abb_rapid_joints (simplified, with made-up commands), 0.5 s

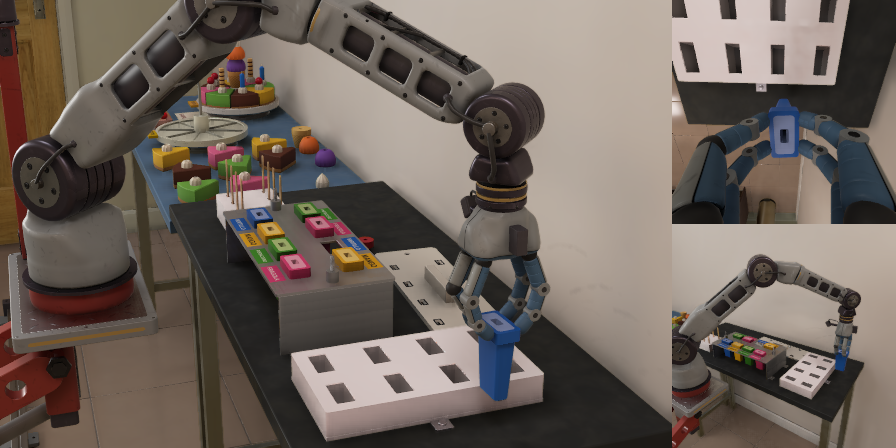R joints 47 44 70 0 65 -50, 747 -501 155, 0 -1 -100, 100 5 0, 28, tips 18 -22 146, 18 23 146, -18 23 146, -18 -22 146. Torso joints 413. Camera 222 -1509 698, 28 89 -35, 95 -31 -1
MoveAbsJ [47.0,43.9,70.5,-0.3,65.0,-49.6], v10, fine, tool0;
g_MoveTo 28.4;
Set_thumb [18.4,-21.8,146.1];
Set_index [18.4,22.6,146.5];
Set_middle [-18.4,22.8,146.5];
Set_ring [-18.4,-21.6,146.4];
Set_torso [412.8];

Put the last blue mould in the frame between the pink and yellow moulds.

MoveAbsJ [43.4,31.8,78.4,-0.1,69.4,-45.8], v300, fine, tool0;
g_MoveTo 13.6;
Set_thumb [18.4,-9.4,141.8];
Set_index [18.4,4.5,140.1];
Set_middle [-18.4,5.3,140.4];
Set_ring [-18.4,-3.2,139.5];
